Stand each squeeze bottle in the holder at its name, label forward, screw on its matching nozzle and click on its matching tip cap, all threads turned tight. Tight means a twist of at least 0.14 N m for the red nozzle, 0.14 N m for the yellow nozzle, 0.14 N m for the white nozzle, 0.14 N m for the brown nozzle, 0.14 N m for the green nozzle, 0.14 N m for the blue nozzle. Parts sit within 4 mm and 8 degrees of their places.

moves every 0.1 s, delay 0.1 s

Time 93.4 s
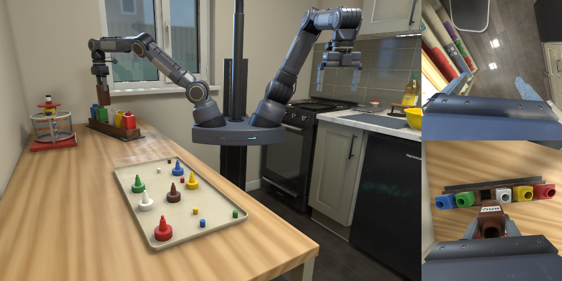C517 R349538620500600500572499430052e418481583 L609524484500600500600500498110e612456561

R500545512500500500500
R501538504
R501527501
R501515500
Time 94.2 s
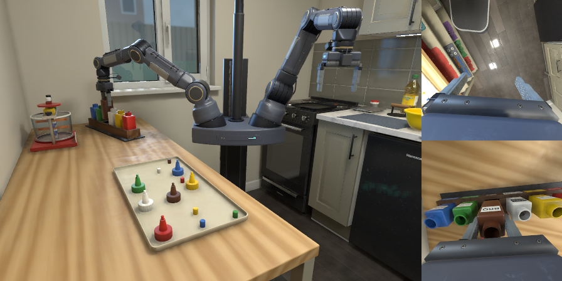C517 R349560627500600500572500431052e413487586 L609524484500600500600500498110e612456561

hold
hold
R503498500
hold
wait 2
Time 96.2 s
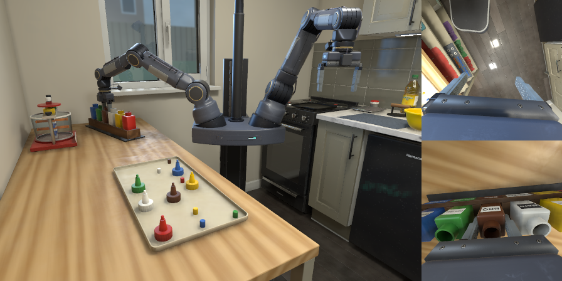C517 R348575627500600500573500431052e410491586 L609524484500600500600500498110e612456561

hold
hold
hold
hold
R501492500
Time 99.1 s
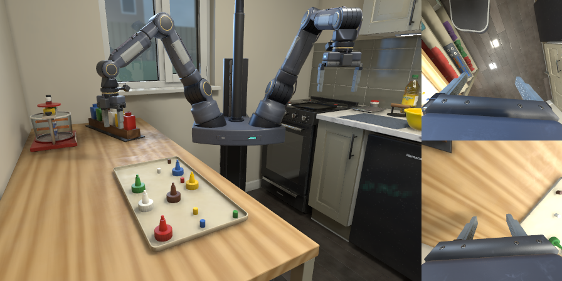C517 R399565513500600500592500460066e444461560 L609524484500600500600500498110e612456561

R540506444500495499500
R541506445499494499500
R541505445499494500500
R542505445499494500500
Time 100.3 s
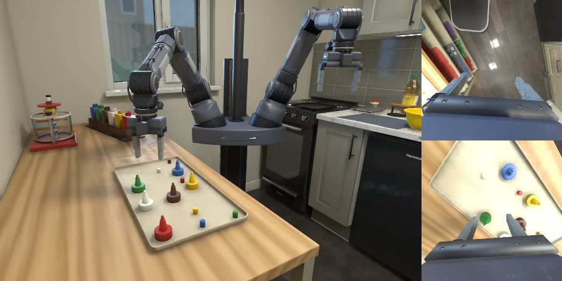C517 R451572444500600500598500482066e458480518 L609524484500600500600500498110e612456562

R541506458499495500500
R535506465499496500500
R526507474
R516508483499499500500
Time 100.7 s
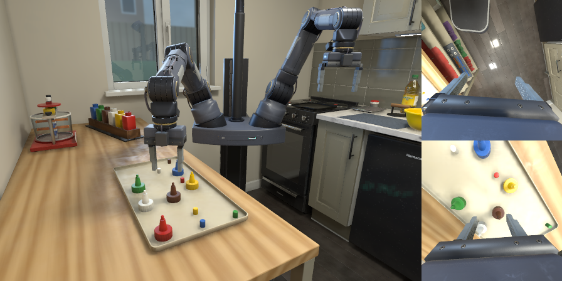C517 R466575428500600500599500488066e468495505 L609524483500600500600500498110e612456562

R509508491499499499500
hold
hold
R499499501
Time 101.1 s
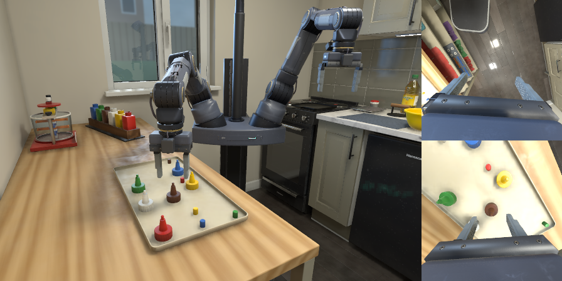C517 R470578424500600500599500489066e471502501 L609524484500600500600500498110e612456562

hold
R500500501500500500488
R500504501
R500511501
R499522501
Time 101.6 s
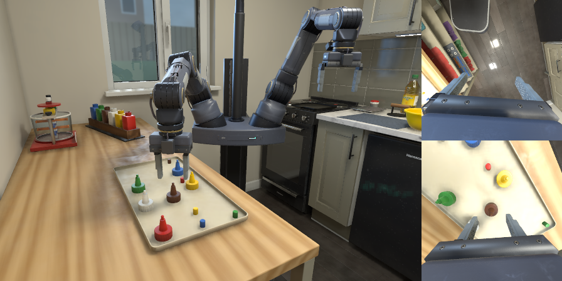C517 R470579424500600500599500489056e471502501 L609524484500600500600500498110e612456562

R499530501
R499531502
R500527501
R500519501
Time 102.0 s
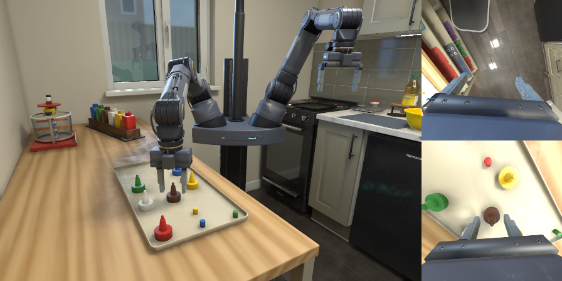C517 R469591424501600500599499489054e471507499 L609524483500600500600500498110e612456562

R500512501
hold
hold
hold
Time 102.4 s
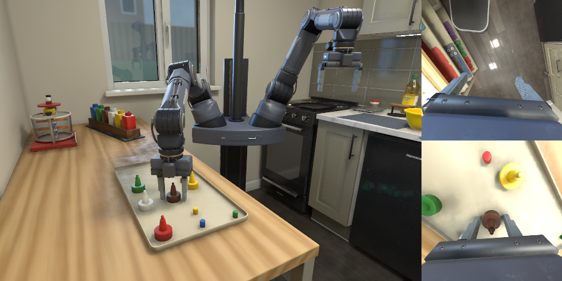C517 R469596424500600500599500489054e471510498 L609524484500600500600500498110e612456562

hold
hold
R499500502
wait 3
R500499501500500501477
hold
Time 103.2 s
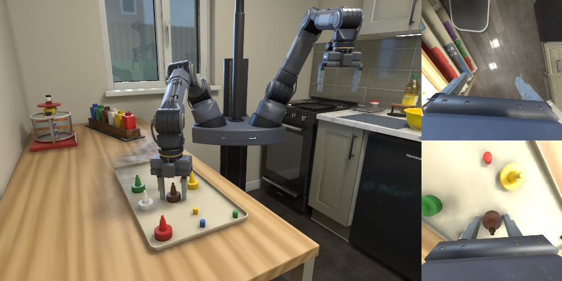C517 R469596424500600500599500489054e471510498 L609524484500600500600500498110e612456562

hold
hold
hold
hold
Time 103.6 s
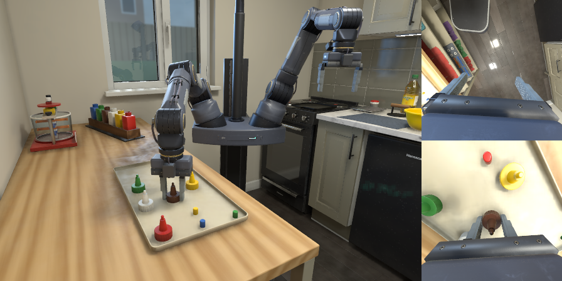C517 R469596424500600500599500489040e471510498 L609524484500600500600500498110e612456562

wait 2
R499492502
R496484504
R486472509500498499500
R476467516500496499500
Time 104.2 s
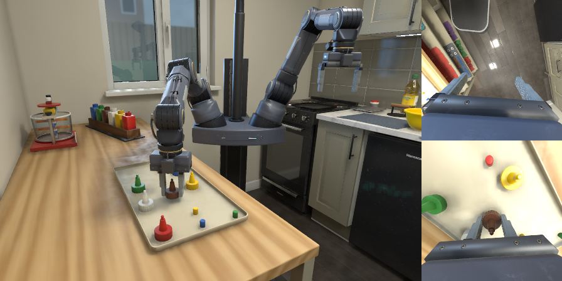C517 R468592425500600500599500490040e471508499 L609524483500600500600500498110e612456562

R466466521500495500500
R463473524500495500500
R466481523500496500500
R468487523500496500500
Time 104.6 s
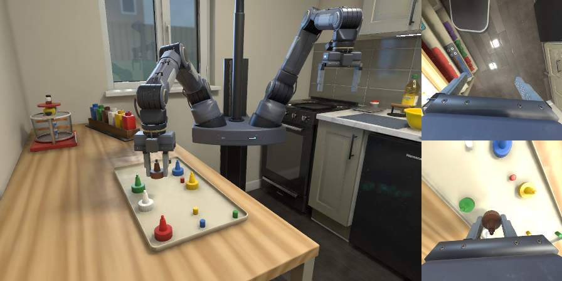C517 R455580433500600500600500496040e463495506 L609524484500600500600500498110e612456562

R465490527500495500500
R458491533500494500500
R451490539500493500500
R448489543501492500500
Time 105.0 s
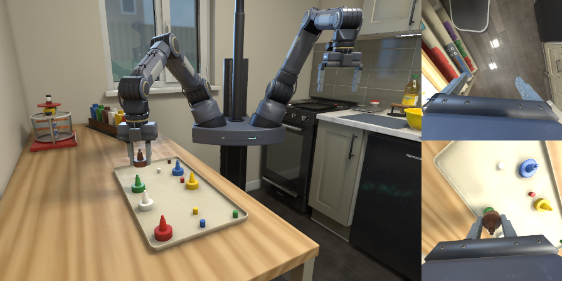C517 R440576445501600499600499504040e455486515 L609524484500600500600500498110e612456562

R447489546501492501500
R448489549500492501500
R450489550500492500500
R452489551500492500500
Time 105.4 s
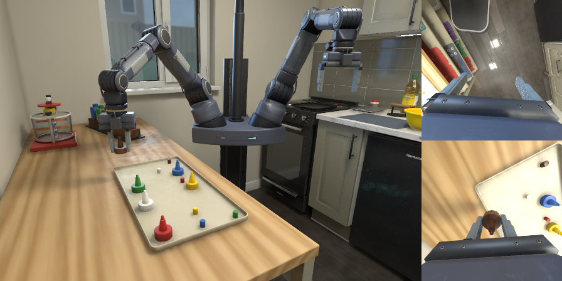C517 R421572462500600500599500514040e444478528 L609524484500600500600500498110e612456562

R454489553501491500500
R455489554501491500500
R455489556500491500500
R457489554500492500500
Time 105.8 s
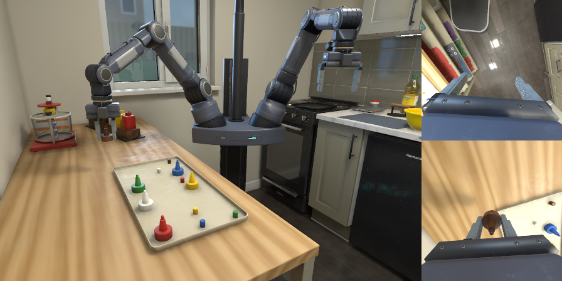C517 R401568484500600500596500526040e438472543 L609524484500600500600500498110e612456561

R458489556500492500500
R459488559500491500500
R463489560500491501500
R466489561500491501500
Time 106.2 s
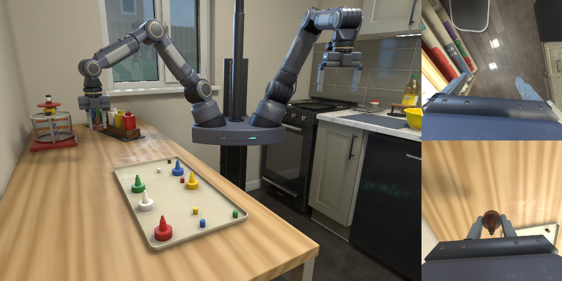C517 R382563510501600499592500539040e435469555 L609524484500600500600500498110e612456561

R468489563501491500500
R470488563500491500500
R472488564500492500500
R472489567500492500500
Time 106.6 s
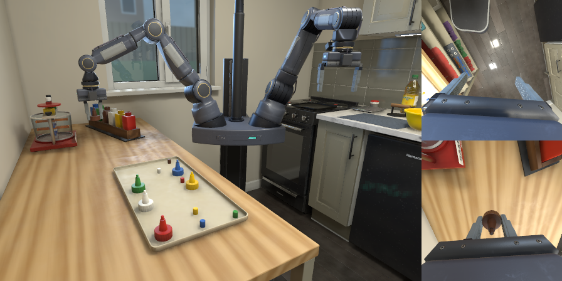C517 R370559536500600500586500551040e434466564 L609524484500600500600500498110e612456561

R474489566500491500500
R475489567500491501500
R479489567500491501500
R481489570501491500500
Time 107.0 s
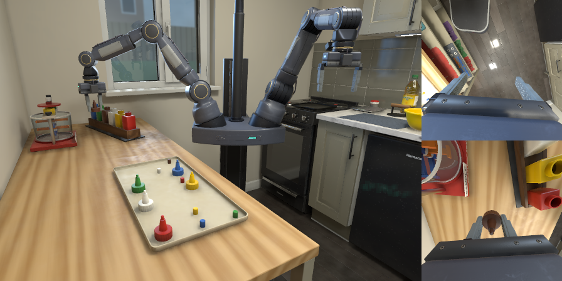C517 R359554563500600500580500560040e432467571 L609524484500600500600500498110e612456561

R484490568501492500500
R486490570500492500500
R488489571500492500500
R489489570500492500500
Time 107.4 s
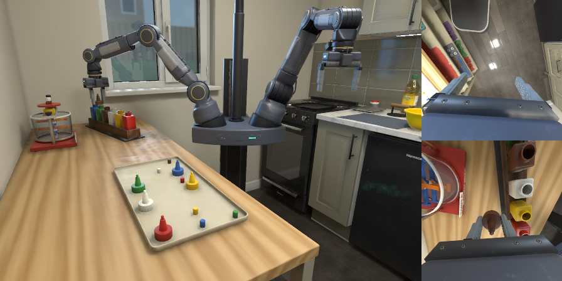C517 R353550591501600500572500569040e428470577 L609524484500600500600500498110e612456561

R489491566500492501500
R490492562500492501500
R492495552500494500500
R495498540501496500500
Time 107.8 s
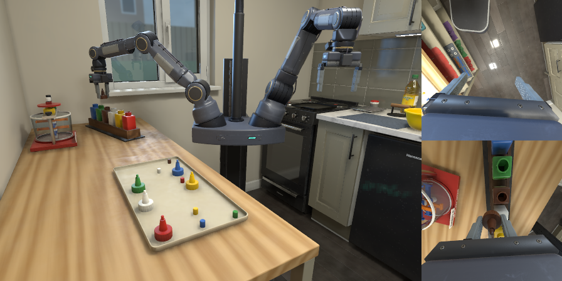C517 R349547618500600500564500577040e422476586 L609524484500600500600500498110e612456561

R497503526501497500500
R499504514
R500504506500499500500
hold
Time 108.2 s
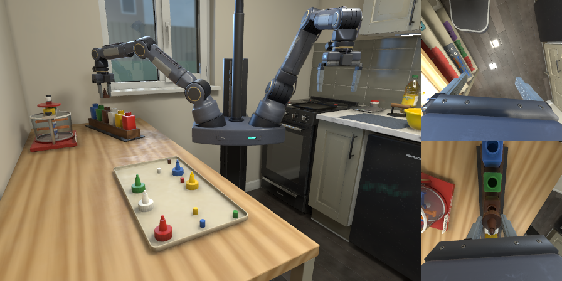C517 R348548627501600500561499579040e418482593 L609524484500600500600500498110e612456561

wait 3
R501499500
R501499499
R502499499
hold
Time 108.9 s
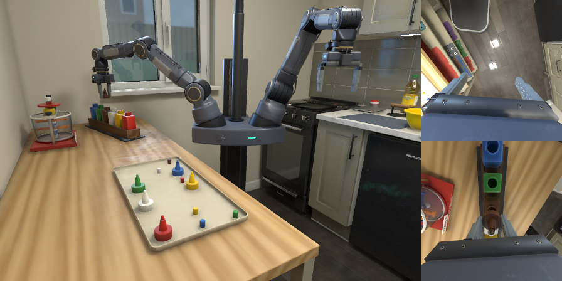C517 R348548627500600500561499579040e418482593 L609524484500600500600500498110e612456561

hold
hold
R502505500504499506500
R503513499507498512500
R504521498510497515500
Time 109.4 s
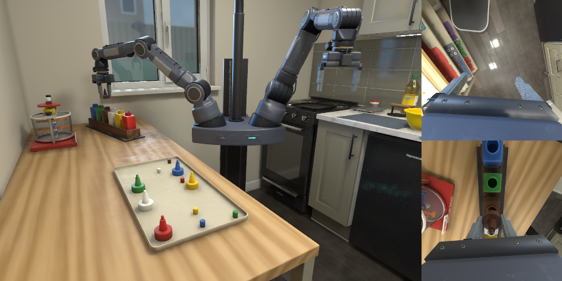C517 R348549627498600502561500579040e419480591 L609524484500600500600500498110e612456561

R504526499510498513500
R502523500506499508500
R500514501
R498506503500500501500
